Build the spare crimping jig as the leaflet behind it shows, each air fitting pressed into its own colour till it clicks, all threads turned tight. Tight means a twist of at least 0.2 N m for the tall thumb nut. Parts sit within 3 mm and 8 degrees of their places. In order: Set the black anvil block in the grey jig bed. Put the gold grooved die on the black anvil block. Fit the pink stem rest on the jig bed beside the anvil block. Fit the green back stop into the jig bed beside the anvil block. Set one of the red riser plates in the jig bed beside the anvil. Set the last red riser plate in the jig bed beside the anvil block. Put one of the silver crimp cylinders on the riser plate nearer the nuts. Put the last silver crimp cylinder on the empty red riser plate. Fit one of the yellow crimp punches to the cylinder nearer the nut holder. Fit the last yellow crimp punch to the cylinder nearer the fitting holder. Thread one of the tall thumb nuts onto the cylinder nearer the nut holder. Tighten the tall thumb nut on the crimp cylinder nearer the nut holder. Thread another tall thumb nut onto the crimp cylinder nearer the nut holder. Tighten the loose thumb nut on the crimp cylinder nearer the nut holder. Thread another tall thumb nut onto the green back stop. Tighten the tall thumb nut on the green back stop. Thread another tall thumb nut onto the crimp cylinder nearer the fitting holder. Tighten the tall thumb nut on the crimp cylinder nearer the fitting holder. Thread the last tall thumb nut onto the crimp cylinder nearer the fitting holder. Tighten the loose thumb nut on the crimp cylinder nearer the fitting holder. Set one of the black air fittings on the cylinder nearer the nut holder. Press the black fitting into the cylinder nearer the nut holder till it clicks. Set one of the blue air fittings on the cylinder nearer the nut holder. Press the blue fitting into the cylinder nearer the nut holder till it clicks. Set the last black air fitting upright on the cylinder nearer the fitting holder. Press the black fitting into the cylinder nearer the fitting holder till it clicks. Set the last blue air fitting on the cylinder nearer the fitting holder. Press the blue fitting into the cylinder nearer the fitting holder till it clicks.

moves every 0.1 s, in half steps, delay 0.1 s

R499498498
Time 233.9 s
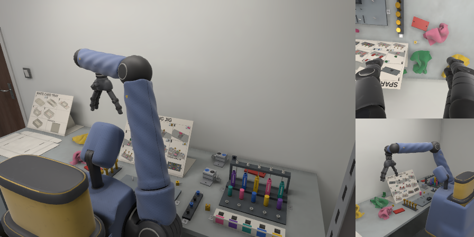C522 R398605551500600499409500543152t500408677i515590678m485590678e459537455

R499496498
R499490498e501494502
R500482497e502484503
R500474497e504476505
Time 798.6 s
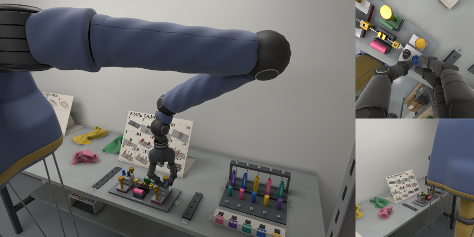C522 R478658455499600499600501508006t500486677i515518679m485510678e550516397

Rt500527487i500479491m500483491
Rt500525488m500486492
Ri500479491
R500494500t500525487i500476490m500490495
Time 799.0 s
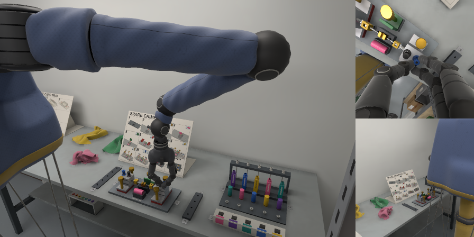C522 R478658455499600498600501508000t500490676i515517678m485500674e550516397

R500492500t500528484i500474488m500488493
R500490500t500531481i500471486m500486491
Rt500532480i500469485m500485491
Rm500485491
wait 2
R500492500t500517491i500483493m500493496
R500494500t500499500i500499500m500500501
Rt500499500i500501500m500502500
Rt500498500i500503500m500503500
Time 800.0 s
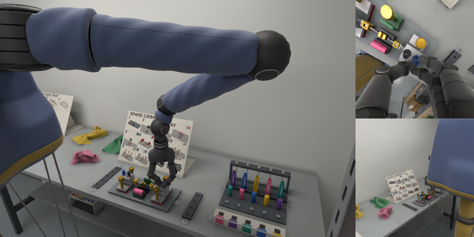C522 R478658455499600498600501508000t500488676i515518679m485500674e550516397

Rt500498499i500504499m500504499
R498494501t500495499i500505499m500510501
R497486500t500494500i500502500m500513504
R497476500t500494500i500499500m500513504
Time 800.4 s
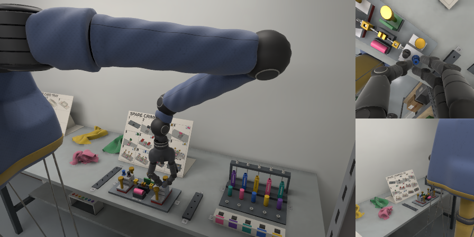C522 R478658455499600499600501508008t500484676i515522678m485506674e550516397

R497470500t500497501i500496500m500509503
R496468498m500505502
R496478498m500503501
hold
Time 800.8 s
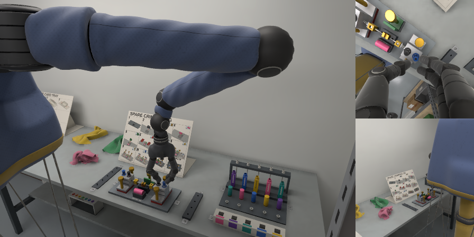C522 R478652455499600499600501508016t500480677i515519678m485517678e550514395

hold
hold
R500482500t500492500i500508500m500509500
R502464499t500483500i500517500m500518500
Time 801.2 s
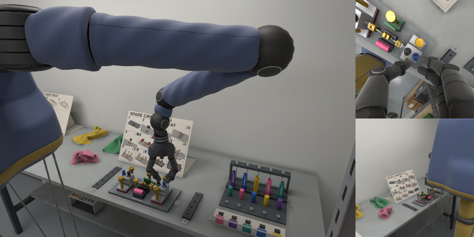C522 R478652455499600499600501508016t500480677i515519678m485518678e550513395

R510444500t500480500i500521500m500521500e504470466
R519434498t500485500m500516500e501466459
R531422501e504460444
R538420501e501464439
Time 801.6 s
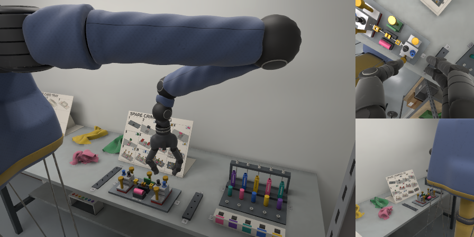C522 R482640455499600499600501508057t500460677i515539678m485538678e551508389

R545420503e498466438
R548428503
R546440505
R540462502
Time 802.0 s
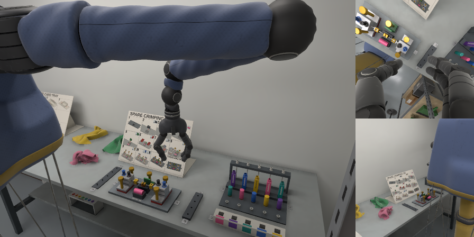C522 R492624456499600499600501508060t500458677i515541678m485540678e551501377

R530488502
R518508501
R507510500
R499504498
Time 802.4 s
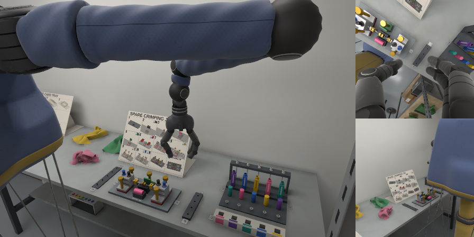C522 R498623457499600499600501508060t500458677i515541678m485540678e550500372

hold
hold
hold
hold
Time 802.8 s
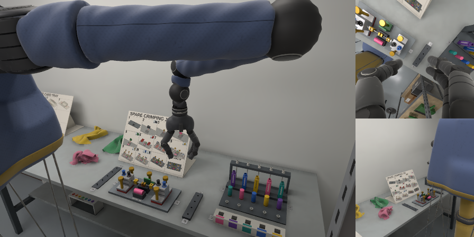C522 R498623457499600499600501508060t500458677i515541678m485540678e550501372

hold
hold
hold
hold
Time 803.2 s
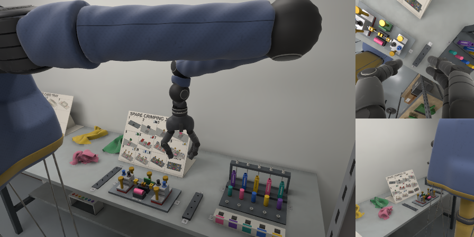C522 R498624457499600499600501508060t500458677i515541678m485540678e550501372

hold
hold
hold
hold
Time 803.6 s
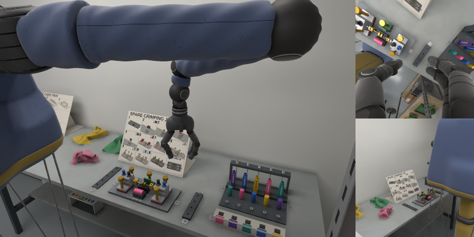C522 R498624457499600499600501508060t500458677i515541678m485540678e550501372

done
